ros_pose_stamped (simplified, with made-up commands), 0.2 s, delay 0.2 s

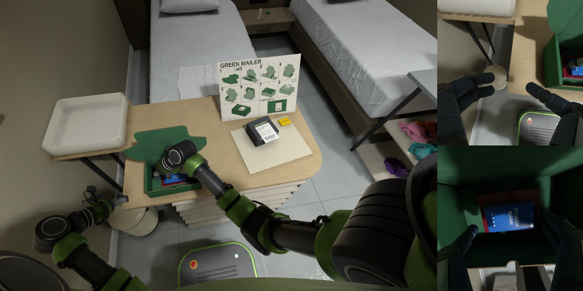R 476 122 59, 12 1 -99, 2 -100 0, 110, tips 0 -64 145, 12 63 147, -12 63 147. L 398 347 125, 64 7 -76, 4 -100 -6, 46, tips 0 33 130, 12 -31 130, -12 -31 131. Base. Head -10 58. Camera 100 -11 864, 52 -9 -85, -17 -98 0
right_pose: {position: {x: 0.4760, y: 0.1217, z: 0.0590}, orientation: {x: -0.998, y: -0.008, z: -0.062, w: 0.003}}
right_gripper: {position: 0.1100}
right_thumb: {thumb_x: 0.0000, thumb_y: -0.0642, thumb_z: 0.1452}
right_index: {index_x: 0.0115, index_y: 0.0629, index_z: 0.1468}
right_middle: {middle_x: -0.0115, middle_y: 0.0628, middle_z: 0.1467}
left_pose: {position: {x: 0.3983, y: 0.3470, z: 0.1249}, orientation: {x: -0.939, y: -0.007, z: -0.342, w: 0.036}}
left_gripper: {position: 0.0464}
left_thumb: {thumb_x: 0.0000, thumb_y: 0.0326, thumb_z: 0.1299}
left_index: {index_x: 0.0115, index_y: -0.0308, index_z: 0.1303}
left_middle: {middle_x: -0.0115, middle_y: -0.0310, middle_z: 0.1306}
base: {forward: 0.0000, left: 0.0000, turn_left: 0.000}
head: {pan: -0.175, tilt: 1.014}

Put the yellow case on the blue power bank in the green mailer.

right_pose: {position: {x: 0.4503, y: 0.0463, z: 0.1147}, orientation: {x: -0.995, y: 0.078, z: -0.056, w: -0.001}}
right_gripper: {position: 0.1106}
right_index: {index_x: 0.0115, index_y: 0.0637, index_z: 0.1468}
right_middle: {middle_x: -0.0115, middle_y: 0.0634, middle_z: 0.1471}
left_pose: {position: {x: 0.3983, y: 0.3474, z: 0.1248}, orientation: {x: -0.939, y: -0.006, z: -0.342, w: 0.037}}
left_gripper: {position: 0.0467}
left_thumb: {thumb_x: 0.0000, thumb_y: 0.0329, thumb_z: 0.1302}
left_index: {index_x: 0.0115, index_y: -0.0310, index_z: 0.1304}
left_middle: {middle_x: -0.0115, middle_y: -0.0311, middle_z: 0.1308}
head: {pan: -0.173, tilt: 1.014}
